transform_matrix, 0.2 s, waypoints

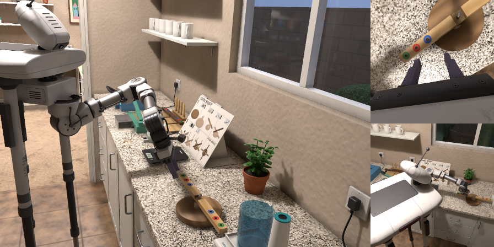R 743 -26 1013, 39 10 -91, 22 -98 -1, 52. Base. Camera 1065 -1170 1626, -23 92 -33, 96 26 4
matrix: 0.893 0.221 0.393 0.743 0.197 -0.975 0.100 -0.026 0.405 -0.012 -0.914 1.013; gripper: 0.052
base: 0.000 0.000 0.000

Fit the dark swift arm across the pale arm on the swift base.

matrix: 0.893 0.220 0.392 0.743 0.196 -0.975 0.100 -0.026 0.405 -0.012 -0.914 1.013
base: 0.000 0.002 0.005
